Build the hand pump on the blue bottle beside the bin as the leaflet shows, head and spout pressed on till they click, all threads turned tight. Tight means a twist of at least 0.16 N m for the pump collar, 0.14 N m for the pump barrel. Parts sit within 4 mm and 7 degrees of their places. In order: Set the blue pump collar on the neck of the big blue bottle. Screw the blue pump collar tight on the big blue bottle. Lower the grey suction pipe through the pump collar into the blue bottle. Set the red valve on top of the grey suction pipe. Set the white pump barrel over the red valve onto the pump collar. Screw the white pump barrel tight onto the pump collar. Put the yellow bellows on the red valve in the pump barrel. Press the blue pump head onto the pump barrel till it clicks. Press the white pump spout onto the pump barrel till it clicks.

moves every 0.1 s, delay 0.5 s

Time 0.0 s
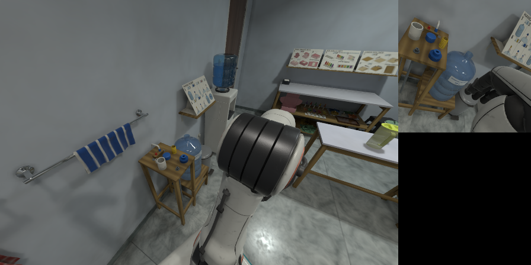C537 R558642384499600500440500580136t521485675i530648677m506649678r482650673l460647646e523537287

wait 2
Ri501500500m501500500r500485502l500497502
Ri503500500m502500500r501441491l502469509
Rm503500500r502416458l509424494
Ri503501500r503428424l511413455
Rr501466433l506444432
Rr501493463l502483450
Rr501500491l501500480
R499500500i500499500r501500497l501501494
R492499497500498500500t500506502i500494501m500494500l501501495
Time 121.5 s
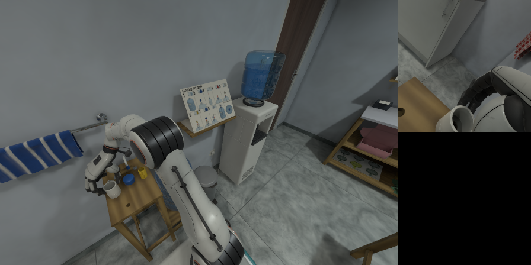C537 R388653346500600500431500427048t522533676i534603678m509602677r486557589l470557580e478550309

R545488537500529500500m500482494r499501497l500501497
R545488536501529500500r499501497
R546487536501530499500
R545487535501529499500r500502498l500500499
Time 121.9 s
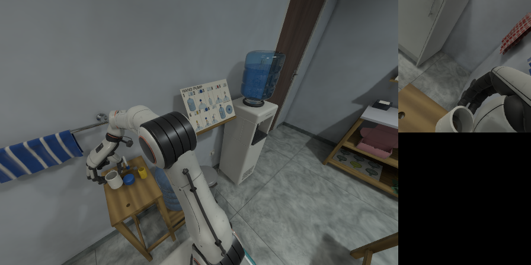C537 R395640352500600500420500440048t522533676i533603678m508601677r486558585l470558576e487545305

R545488536501529499500
R544488536501529498500
R544488536502529498500
R545487537502529498500
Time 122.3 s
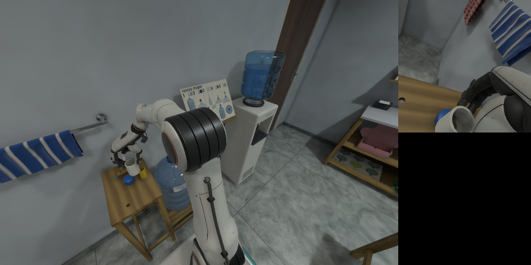C537 R417634370499600499401499487048t522533676i534602678m508601677r486559580l469559573e502539296

R544489536501529499500
R537502531501525499500
R528517523502519498500
R515527512502510498500
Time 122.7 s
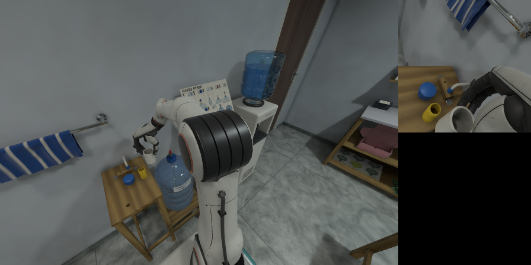C537 R436629386500600498405500531048t522533676i534602678m508601677r486560579l469559572e509537290

R505527504
R501518500
hold
hold
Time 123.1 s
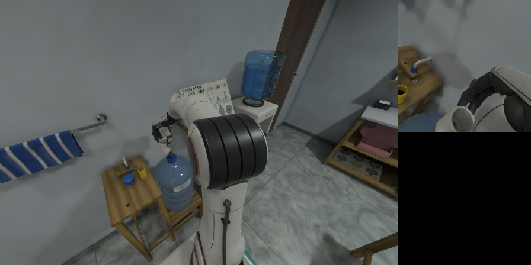C537 R451627399499600498423500563048t522533676i534602678m508601677r486560579l469559572e510537288

hold
hold
hold
R499499499
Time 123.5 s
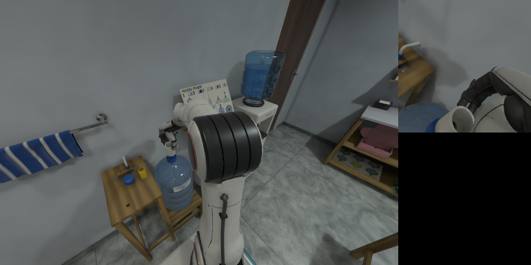C537 R456637403500600500429500570048t522533676i534602678m508601677r486560579l469559572e510537291

hold
hold
hold
R500501499
R499503499
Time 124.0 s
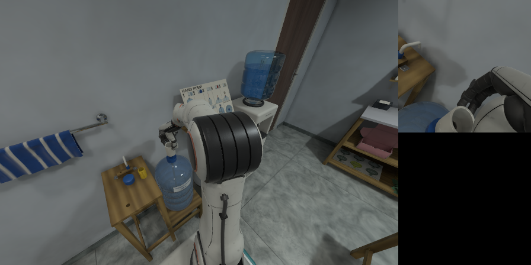C537 R456637403501600500428500570048t522533676i534602678m508601677r486560579l469559572e510537290

R499505499
R500505499
R500505499
R500505499
hold
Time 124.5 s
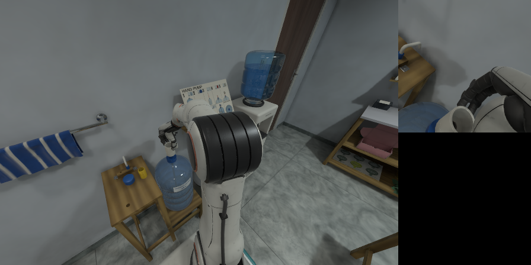C537 R455637403501600500428500570048t522533676i534602678m508601677r486560579l469559572e510537290

hold
hold
R501500499
R501502499t503533491i497481496m500485496r499501500
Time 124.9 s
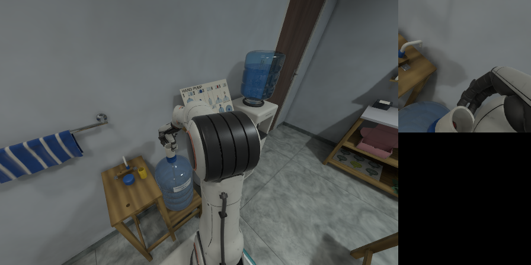C537 R455640403501600500428500570048t522533676i534602678m508601677r486560579l469559572e510537291

R501504500500500501500t502526494i498485497m501488497
R501505500t502522495i498487497m501490497
R501504499t501519496i498488498m501492498
R501502499t501517497i498489498m500493498
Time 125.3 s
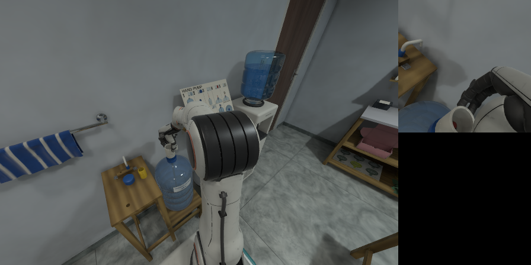C537 R455641402501600500428500570048t522533676i534602678m508601677r486560579l469559572e509537292

R500502499500502500500
R500502499499508500500t502520496i498488498m500491498
R500501498499515500500t503523495i498487497m500491497
R500501498500519499500
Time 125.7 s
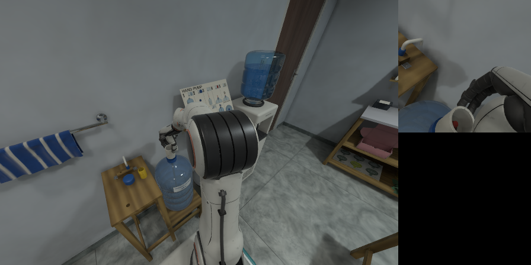C537 R455643403500600500428500570049t521532676i534602678m509602678r485561579l469559572e509537292

R500501498500519499500m500490497
R500501498500518500500t503525494i498486497
R500501499500518500500t504526494i498485497m500489497
R500500498500517499500
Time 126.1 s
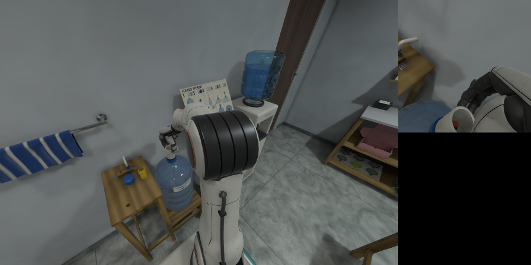C537 R455643403499600499435500576050t521531676i533602678m509602677r485561579l469559572e509537292

R500500498501517499500
R500501499501518499500
R499501499500520499500
R499500499500522499500
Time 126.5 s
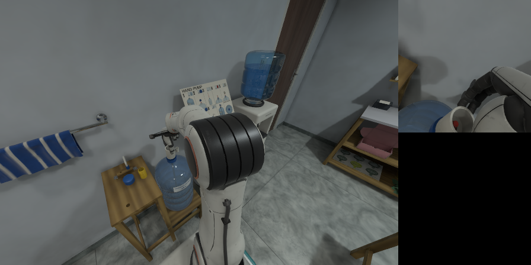C537 R455643403499600499458500591049t521532676i533602678m509602677r485561579l469559572e509537288

R499500499500524499500
R499500499500525500500
R499500500500530500500
R499500500500539499500
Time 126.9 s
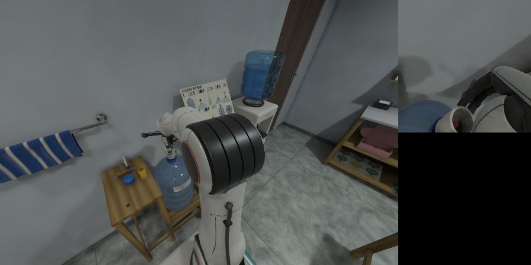C537 R455643403499600500484500599049t521532676i533602678m509602677r485561579l469559572e509536287

R499500500500545499500
R499500500499549499500
R499500500499550499500
R499500501499550499500
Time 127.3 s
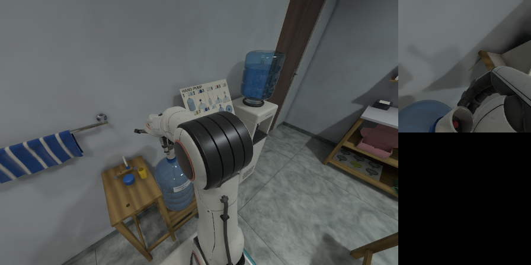C537 R455643402499600500522501598049t521532676i533602678m509602677r485561579l469559572e506537289

R500501501499548499500t502518496i499490498m500493498
R500501500499539499500t501505499i500497499m500498499
R500500500499528500500t500499500i500501500m500501500
R500500500499515500500t500498500i500501500m500501500
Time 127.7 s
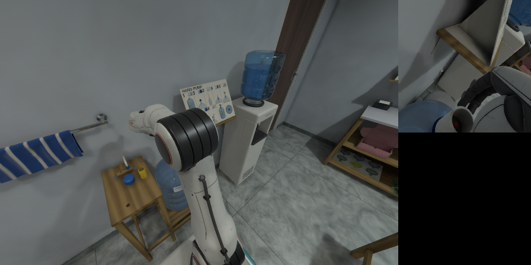C537 R455643403499600500579501561049t522532676i533602678m509601677r485561579l468559572e495541300

Rt500498500i499502500m500501500
Rt501498500i499502500m500502500
R501500500500500500500t500494500i500506500m500506500r500499502l500499502
Rt500493500i500507500m500509500r500498506l501497504
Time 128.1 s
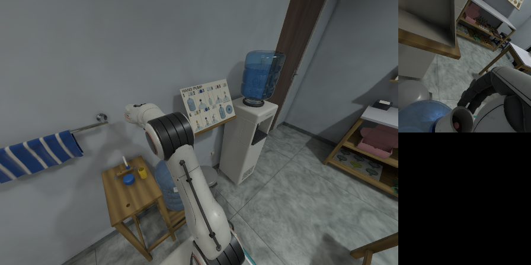C537 R455643402500600500600500497051t521531676i534604678m509603677r485561579l468559572e482553318

R501498499500496500500i501504500m500506500r501495507l502496506
R501495498500484500500i500501500m500502500r500498508l501499506
R501493498500471500500l501499504
R502494498500459501500r500500506
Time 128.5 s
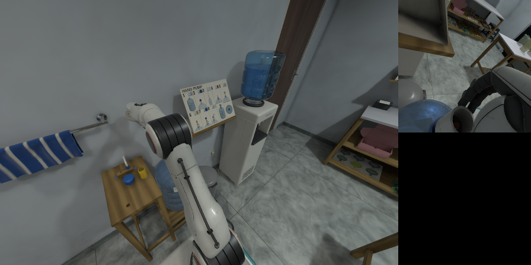C537 R455643403500600500600500494056t522529676i533606678m509605677r485561579l468559572e482554320

R502497499501452501500r500500503l501500502
R502497499501451501500r500500503l501500502
R501498498501451500500r500500502l501500503
R501498499501451501500
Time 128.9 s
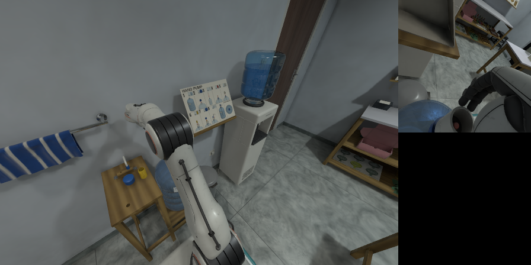C537 R455643402500600499599500510068t521522676i534611678m509612677r486557588l469556579e483552317

R501498499501451501500l500500502
R502497500501460501500
R502498500501471502500
R501499500501477502500
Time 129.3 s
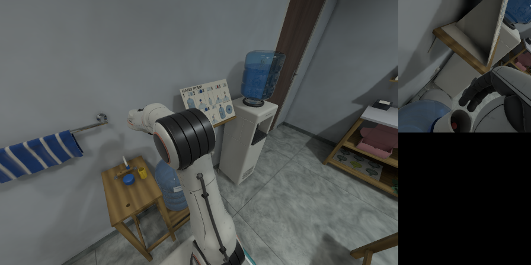C537 R455642403500600499569501572068t521522676i533611678m509611677r486557592l470556582e494542302

R501498500501478501500
R501498500501479501500
R502498500500481501500
R502499500500482501500
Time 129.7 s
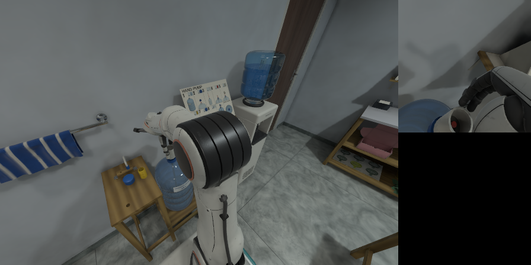C537 R455642402501600499506501600068t521522676i533611678m509611677r486557594l469556584e507537288

R501499501500482501500
R501499501500482501500
R501499501500483501500
R501499500500483501500
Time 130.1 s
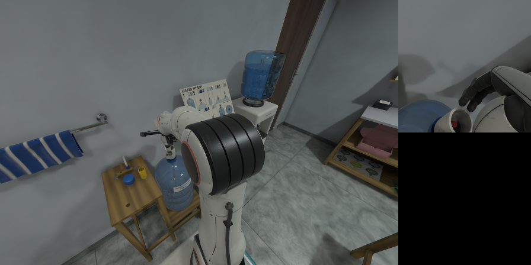C537 R455642402501600499478501597068t521522676i533611678m509611677r486557594l469556584e509536287

R501500500500481501500
R501502500499479501500
R500503501499478501500
R500502501500478502500
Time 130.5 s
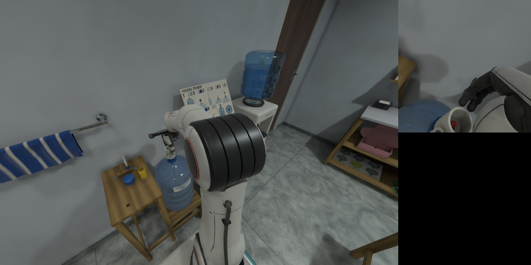C537 R455642403501600500450501586068t521522676i533611678m509611677r486557594l469556584e510537288

R500502500500477502500
R500501500499471501500
R500500501499465500500
R500500501499463500500t500504500i500495500m500496500
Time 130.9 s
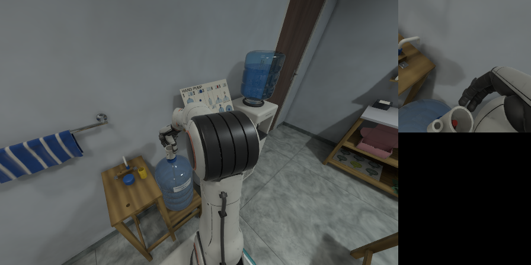C537 R455642403501600500428501570068t521522676i533611678m509611677r486557594l469556584e509537292

R501500500498468501500t500510500i500490500m500491500
R501499499498476501500t500506500i500494500m500493500
R501499499499488500500t500508499i500497499m500497499r500500499l501500499
Rt501520496i499491498m500493498r500500496l501501497
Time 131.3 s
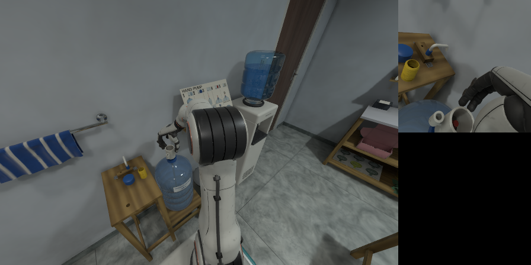C537 R455643403500600501406500535068t521522676i533611678m509611677r486557594l469556584e509539301

R500499500499500500500t503535491i498483496m499486496l501501496
R500499500t503538489i498480496m499483495r500500496l501501496
R500499499t503540488i498478495m499482495r500500496l501501497
R500499499500505500500i498478495r500500496l501501497
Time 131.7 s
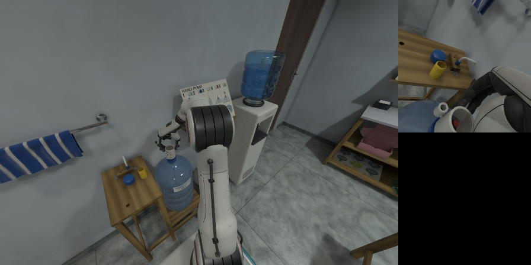C537 R455643403499600501400499493054t521529676i533604678m509604677r486557594l469556584e507545314

R500500499500517500500t503539488m500483495r500501496l500501497
R500501499500529500500t503537489i498480495m500485495r500501496l500501497
R501501499501535500500t503534491i498482496m500487496r500501496l500501497
R501501499501536500500t503531492i498484497m500488497r500501496l500501497
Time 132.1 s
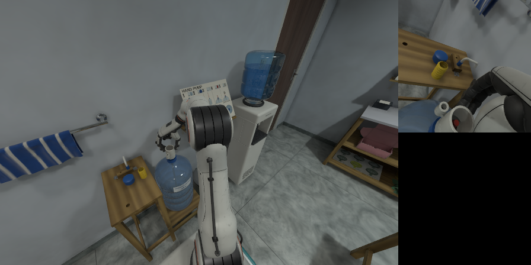C537 R455643403500600500400500492049t522532676i533603678m508601676r486557589l470557580e507545316

R501500499501534500500t503528493i498485497m500489497l500501497
R501500499501528500500t503526493i498486497m500490497r499501497
R500501499501522499500t503524494i498487497m500491497r499502498
R500501499501520499500t503523495
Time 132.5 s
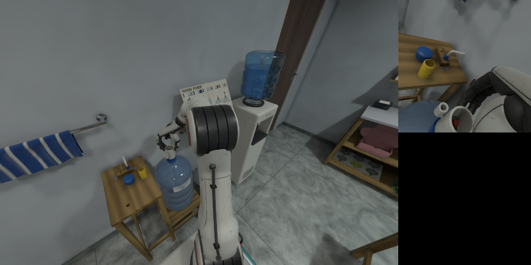C537 R455643403500600499403500523048t521532676i534602678m509601677r486558584l470558576e507542309

R500501499501520499500t503526494i498486497m500490497r500502499
R501501499501520499500t503529493i498485497m499489497
R501501498500519499500
R500501499500517500500
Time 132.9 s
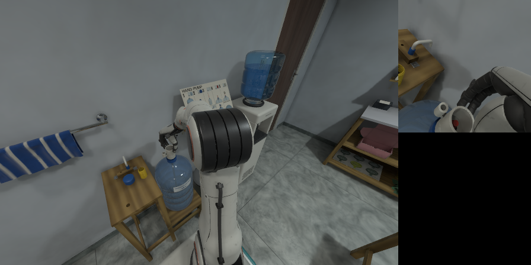C537 R455643403499600499423500564049t521532676i534602678m509601677r486559580l469559573e509538296

R500501499500516500500
R500500499500517499500
R500501499500517499500
R501501499500517499500
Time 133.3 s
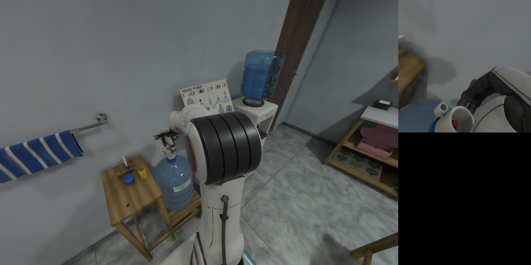C537 R455643403500600499447500585049t521532676i534602678m509601677r486560579l469559572e509537290

R501501499500520499500
R500501499500522499500
R500500499500523499500
R501500499500524499500
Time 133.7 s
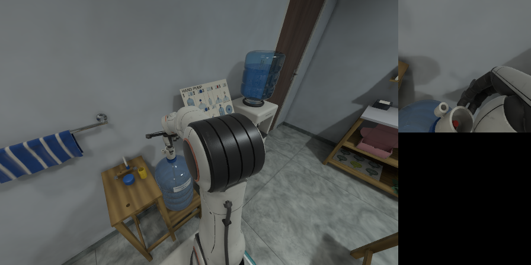C537 R455643403499600499470500595049t521532676i534602678m508601677r486560579l469559572e509536287

R501501500500528499500
R500500500499537499500
R500500499499546499500
R500501499499549499500
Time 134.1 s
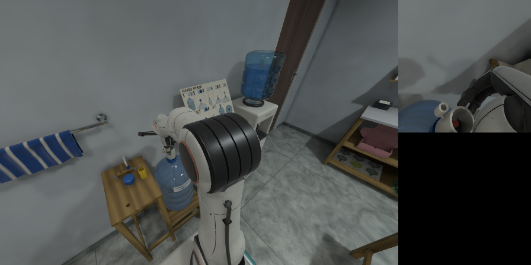C537 R455644402499600500500500600049t520532676i534602678m508602677r486561579l469559572e508537287

R500500499499550499500t504527493m500489497
R500500500498551499500
R500501500498551499500t503524495i498487498m500491498
R500501499498543499500t501510498i499495499m500496499
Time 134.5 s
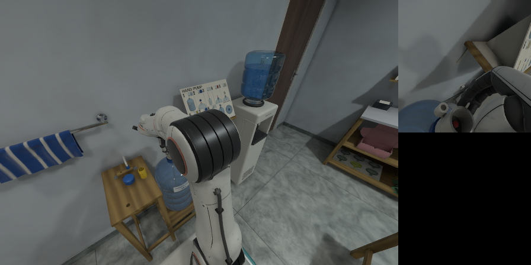C537 R455644402498600500555501583049t521532676i534602678m508601677r486561579l469559572e499539296

R500501499499533500500t500499500i500501500m500501500
R500501499499520500500t500499500i500501500
Rt500499500i500502500m500502500
Rt500499500i500502500m500502500
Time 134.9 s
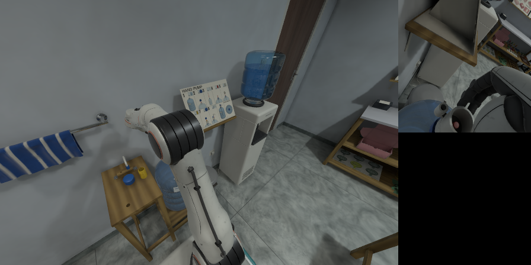C537 R455644402499600501595501531049t521532676i534602678m508601677r486561579l469559572e489545308

Rt500495500i500504500m500504500r500500501l500500501
R501499499t500491500i500507500m500507500r500496504l500499502
Rt501493500i500505500r500497509l501497507
Rm500503501r500498507l500498504
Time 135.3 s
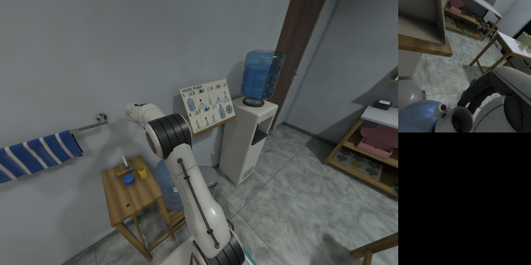C537 R455644402500600501599500490053t521529676i534604678m508603677r486561579l469559572e481555320

R502499499t501500500m500501501r500500504l501498507
Rr500500503l501499506
Rr500500503
Rr500500503
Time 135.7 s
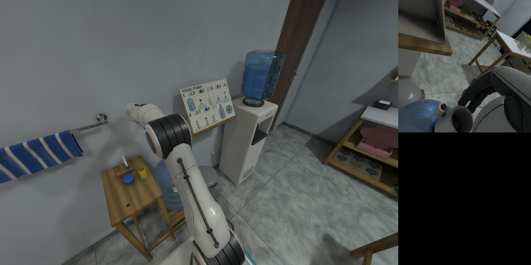C537 R455644402500600500599500490065t521523676i534610678m508609677r486558582l469559574e481555320

Rr500500503l500500502
R500497500500495500500r500500503l500500501
R501494500500483500500
R502493499500469500500
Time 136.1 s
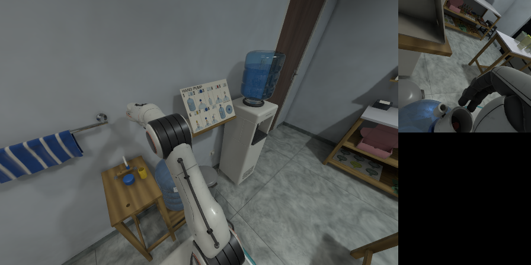C537 R455644402500600500600500490068t522522676i534611678m509611678r486557589l470556582e482555320

R502495498500458501500
R501497499500451501500
R501498499501450500500
R501498499501451500500
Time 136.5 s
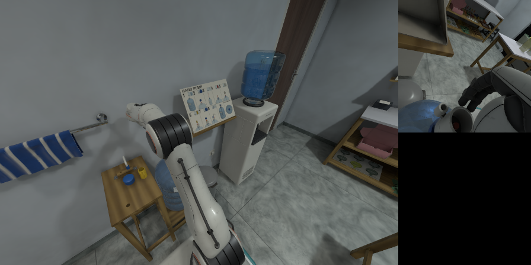C537 R455643402500600500600500497068t522522676i534611678m509611678r486557593l470556585e482554319

R502498499501451501500
R502498499501452502500
R502498499501461502500
R502498500501472501500
